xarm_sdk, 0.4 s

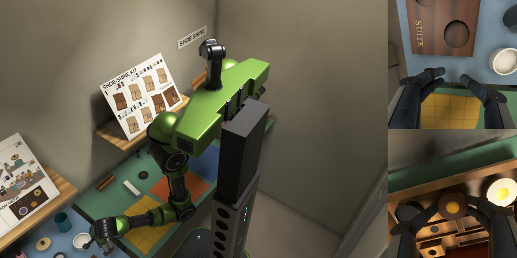R 197 -834 887, -3 -2 -100, -97 26 3, 49, tips 0 -34 145, 12 33 146, -12 32 146. L 276 475 942, 0 5 -100, 99 -12 -1, 27, tips 0 23 145, 12 -21 146, -12 -22 147. Base. Camera -427 843 2240, 41 -64 -66, -84 -54 0
right.set_servo_cartesian([196.5, -833.9, 886.9, 178.6, -1.9, -104.7])
right.set_gripper_position(333)
right.move_thumb(0.0, -33.7, 144.9)
right.move_index(11.5, 32.9, 145.9)
right.move_middle(-11.5, 32.5, 146.2)
left.set_servo_cartesian([275.7, 475.3, 941.6, -179.6, -2.7, 83.0])
left.set_gripper_position(184)
left.move_thumb(0.0, 22.9, 145.3)
left.move_index(11.5, -21.2, 146.0)
left.move_middle(-11.5, -21.9, 146.6)
base.move(0.0, 0.0, 0.0)

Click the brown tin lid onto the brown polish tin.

right.set_servo_cartesian([196.8, -834.3, 883.3, 178.6, -1.9, -104.7])
right.set_gripper_position(233)
right.move_thumb(0.0, -15.6, 141.1)
right.move_index(11.5, 17.6, 143.0)
right.move_middle(-11.5, 17.2, 142.9)
left.set_servo_cartesian([275.7, 475.3, 941.5, -179.6, -2.6, 83.0])
left.move_thumb(0.0, 22.5, 145.2)
left.move_index(11.5, -21.3, 146.0)
left.move_middle(-11.5, -21.2, 146.5)
